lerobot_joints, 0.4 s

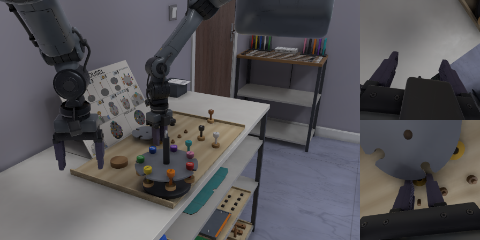R joints 67 35 -123 78 -41 -9 -19, 426 -279 841, 0 0 -100, -46 -89 0, 26. L joints 88 36 -123 103 -57 -9 88, 427 208 1001, 0 0 -100, -92 -40 0, 82. Torso joints 629. Base. Camera -46 821 1420, 31 -87 -38, -94 -34 0
{"right_j1.pos": 67.2, "right_j2.pos": 35.2, "right_j3.pos": -123.3, "right_j4.pos": 77.5, "right_j5.pos": -40.8, "right_j6.pos": -9.2, "right_j7.pos": -18.9, "right_grip.pos": 27, "left_j1.pos": 88.0, "left_j2.pos": 36.0, "left_j3.pos": -123.0, "left_j4.pos": 102.9, "left_j5.pos": -56.8, "left_j6.pos": -9.0, "left_j7.pos": 88.5, "left_grip.pos": 87, "t1.pos": 629.3, "forward.pos": 0.0, "left.pos": 0.0, "turn_left.pos": 0.0}

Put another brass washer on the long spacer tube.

{"right_j1.pos": 73.2, "right_j2.pos": 39.8, "right_j3.pos": -123.4, "right_j4.pos": 89.5, "right_j5.pos": -45.4, "right_j6.pos": -12.5, "right_j7.pos": -14.3, "right_grip.pos": 0, "left_j1.pos": 88.0, "left_j2.pos": 36.0, "left_j3.pos": -123.0, "left_j4.pos": 102.8, "left_j5.pos": -56.8, "left_j6.pos": -9.0, "left_j7.pos": 88.5, "left_grip.pos": 87, "t1.pos": 629.4, "forward.pos": -0.1, "left.pos": 0.2, "turn_left.pos": 0.0}
